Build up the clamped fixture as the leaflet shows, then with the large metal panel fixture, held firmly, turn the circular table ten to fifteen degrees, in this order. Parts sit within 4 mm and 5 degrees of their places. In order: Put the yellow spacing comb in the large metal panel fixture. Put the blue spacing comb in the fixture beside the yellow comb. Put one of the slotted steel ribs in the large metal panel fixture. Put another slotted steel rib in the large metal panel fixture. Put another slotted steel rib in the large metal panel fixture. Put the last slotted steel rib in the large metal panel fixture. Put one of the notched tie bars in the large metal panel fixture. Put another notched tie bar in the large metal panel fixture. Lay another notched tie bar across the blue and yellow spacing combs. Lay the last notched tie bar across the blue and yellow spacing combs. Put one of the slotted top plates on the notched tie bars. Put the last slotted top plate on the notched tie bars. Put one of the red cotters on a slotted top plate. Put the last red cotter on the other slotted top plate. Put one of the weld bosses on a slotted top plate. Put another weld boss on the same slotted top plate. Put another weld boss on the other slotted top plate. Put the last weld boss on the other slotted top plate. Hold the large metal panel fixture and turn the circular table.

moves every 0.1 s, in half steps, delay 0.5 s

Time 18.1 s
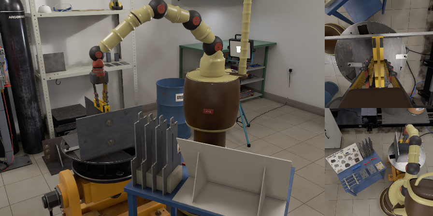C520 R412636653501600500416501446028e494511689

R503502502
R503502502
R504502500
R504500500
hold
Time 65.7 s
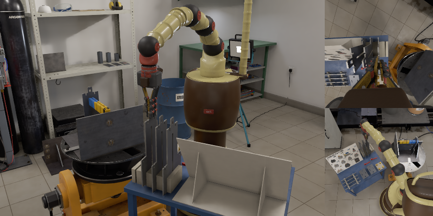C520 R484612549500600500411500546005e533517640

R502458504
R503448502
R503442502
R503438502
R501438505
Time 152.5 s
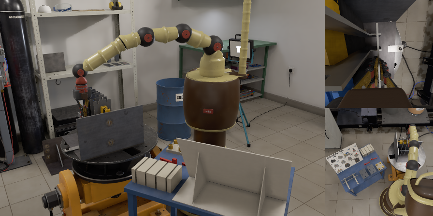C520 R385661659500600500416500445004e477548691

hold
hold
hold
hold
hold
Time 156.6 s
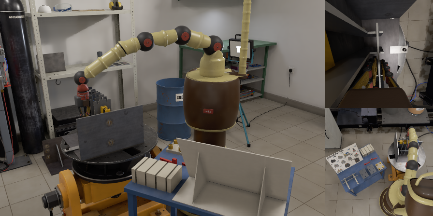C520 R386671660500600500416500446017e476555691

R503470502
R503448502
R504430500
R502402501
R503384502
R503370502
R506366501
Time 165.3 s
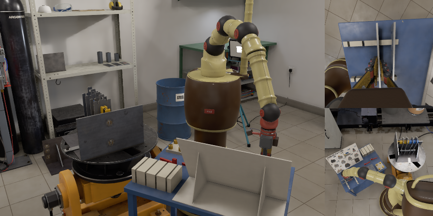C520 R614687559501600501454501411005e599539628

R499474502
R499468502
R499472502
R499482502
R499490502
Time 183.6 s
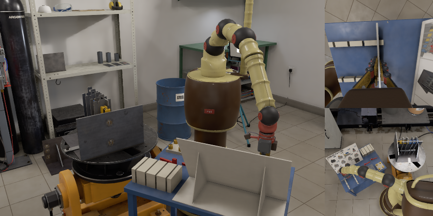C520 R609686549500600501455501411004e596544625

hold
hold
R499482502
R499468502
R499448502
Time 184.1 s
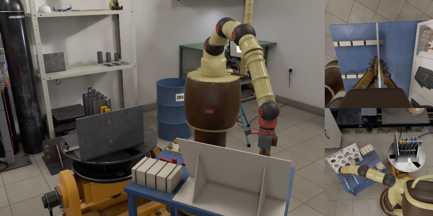C520 R609682549500600501455501411004e596540626

R500436504
R498424503
R491418507
R473404514
R453394523500502500500
R432394536503504499500
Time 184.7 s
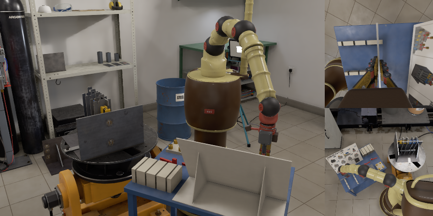C520 R609675548500600500455500411004e596536627

R414406546503506499500
R401420548502506501500
R394432553502506501500
R390442555502508501500
R386448558502510501500
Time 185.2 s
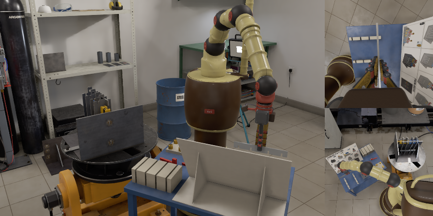C520 R602652552500600499454499411004e592518634

R386452558502510501500
R383454558502508501500
R382456560503508502500
R382458560503508502500
R385458559502510501500
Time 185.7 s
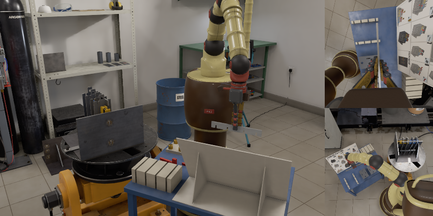C520 R576634565501600500448500414004e579499647

R384460561502510501500
R381460562502508501500
R381462562502508501500
R382462560502510501500
R384464561502510501500
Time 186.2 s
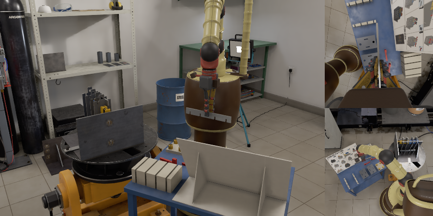C520 R546623580501600500442501419004e565488660

R383466563502508501500
R382468565501508503500
R382472565502510504500
R384474566503510502500
R384478566502508501500
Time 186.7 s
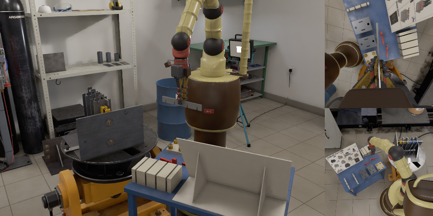C520 R517613596502600500435502424004e554482672

R384480566502508501500
R383482567501510503500
R383484567501510503500
R384486568502510501500
R384486568502508501500
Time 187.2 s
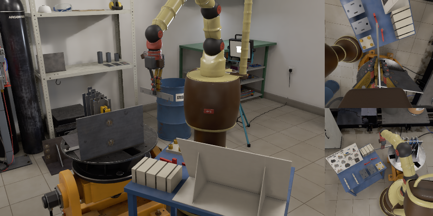C520 R486606612502600501429502429004e543480680

R384490568501508503500
R386492569501510503500
R386492569501510503500
R387494568501508503500
R387500568502508501500
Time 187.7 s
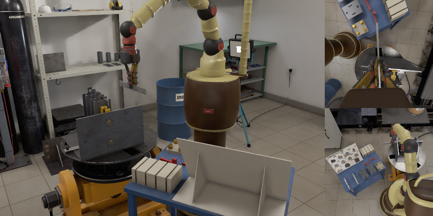C520 R456603630503600501424503435004e529483686

R387506568502508501500
R390518567501506503500
R396528564501504503500
R413540555501504503500
R433550542
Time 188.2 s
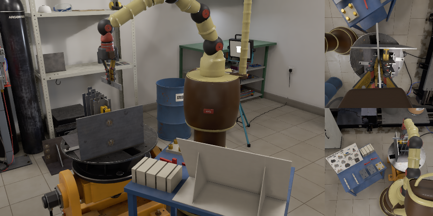C520 R425602647502600501419502441004e513491691

R461556526
R483550513
R498536503
R502520501
R503506502
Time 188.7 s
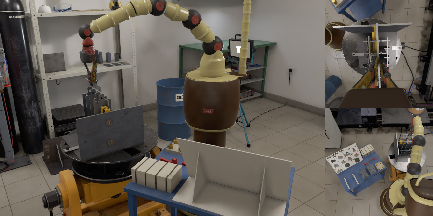C520 R399610663503600502416503445004e494507696

R503500502
hold
hold
hold
hold
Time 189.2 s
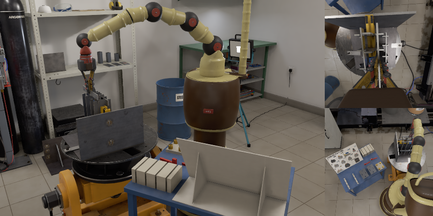C520 R395621666502600502416503445004e488515696

R504494500
R506494501
R506494501
hold
hold
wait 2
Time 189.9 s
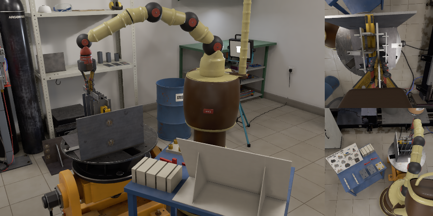C520 R395622666502600502416503445004e488516696

hold
R503496502
R504498505497500501500
R504500505
R504500505
R505502503
R503504502
R503504502
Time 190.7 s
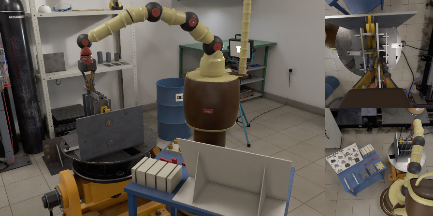C520 R395622666502600502416502445004e488515696

R503504502
R503504502
R502504501
R502506501
R502506501
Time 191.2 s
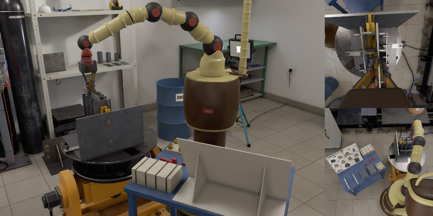C520 R395624666502600501416502445004e488515697

R503506502
R503504502
R503504502
R503506502
R503506502
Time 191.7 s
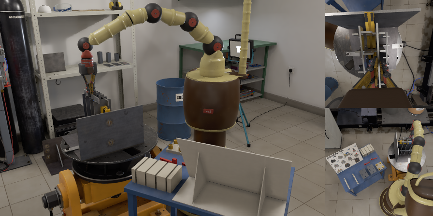C520 R395627666502600501416502445004e487517697

R503506502
R502504501
R502504501
R503502502
hold
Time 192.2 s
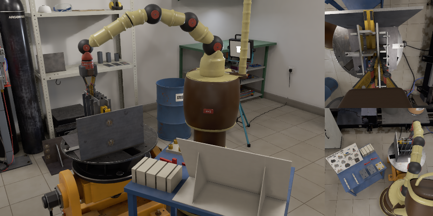C520 R395630666502600501416502445004e487518696

hold
R503498499500502500516
hold
R503498502
hold
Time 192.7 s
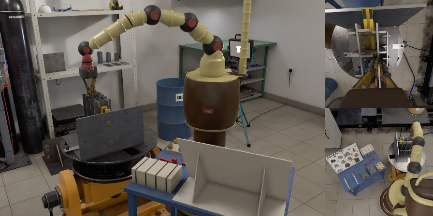C520 R395632666502600500416502445004e486519696

R503496502
hold
hold
hold
hold
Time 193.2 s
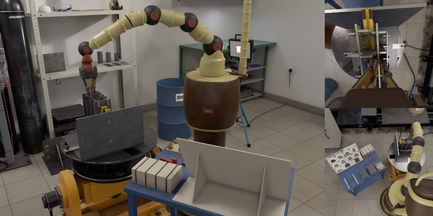C520 R395632666502600501416502446013e486520696

hold
R502486501
R503472502
R503450502
R506432501
R516412496
R532402489500500500540
R558410477500500500540
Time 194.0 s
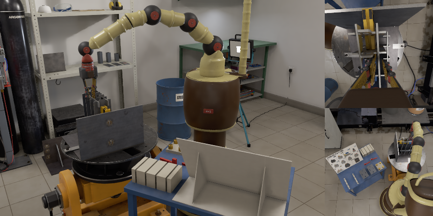C520 R395632666502600501416502446022e486519696

R581428467500500500540
R602452458500500500540
R615474452501500498540
R620494451499504497540
R619508450499512497540
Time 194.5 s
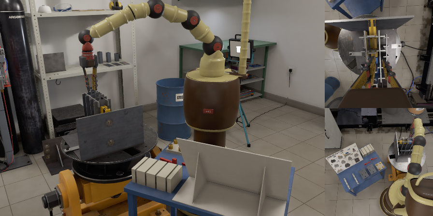C520 R398614665501600500416501446022e492508697

R618520452499520497540
R617528453499528497540
R617534453498534499540
R616540455498536499540
R615546457500536500532
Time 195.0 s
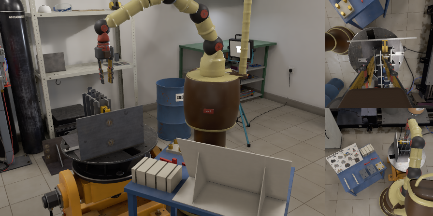C520 R424603653500600500415501447036e511491695

R612550457499536497500
R609556458499534497500
R606560459498534499500
R605562460498536499500
R607564462498536499500
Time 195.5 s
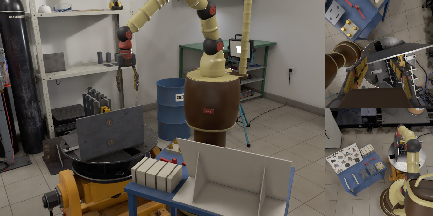C520 R454612640500600500404500471081e527484691

R605564460498534499500
R604564459498534499500
R604566459498534499500
R604566459498534499500
R604566459498528499500
